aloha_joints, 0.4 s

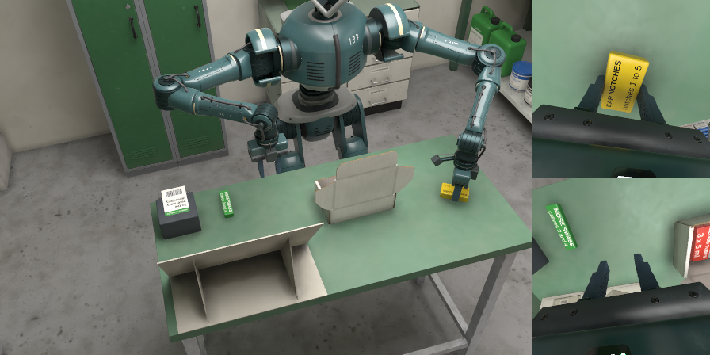R joints 102 74 -104 132 91 -85 57, 333 -279 983, 0 0 -100, -1 100 0, 40. L joints 77 53 -99 92 82 -71 97, 469 293 839, -1 -1 -100, -83 56 0, 49. Torso joints 421. Base. Camera 1485 -531 2122, -70 14 -70, 26 96 -6
[1.346, 0.930, -1.731, 1.610, 1.429, -1.240, 1.684, 0.45, 1.777, 1.289, -1.816, 2.297, 1.581, -1.492, 0.994, 0.36, 0.421, 0.000, 0.000, 0.000]

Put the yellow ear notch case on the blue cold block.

[1.417, 0.956, -1.721, 1.654, 1.467, -1.307, 1.503, 0.43, 1.773, 1.288, -1.820, 2.296, 1.575, -1.487, 0.994, 0.36, 0.423, 0.000, 0.000, 0.000]
